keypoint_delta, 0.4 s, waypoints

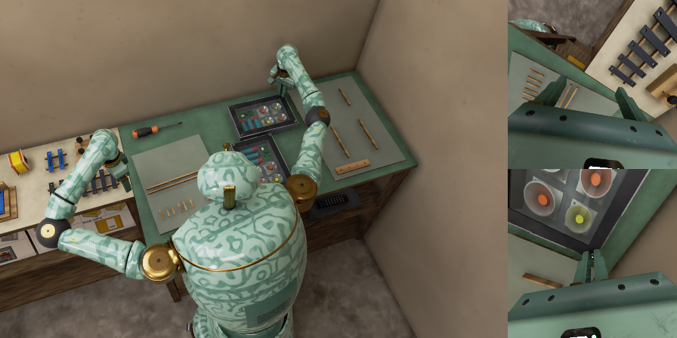R 183 1283 1196, 1 100 0, -86 1 51, 8. L -403 1222 713, 0 100 0, -67 0 74, 90. Base. Camera 2138, 4 85 53, 100 -5 0

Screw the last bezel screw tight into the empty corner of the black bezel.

R500501500518499528485500472 L500500500 B500500500
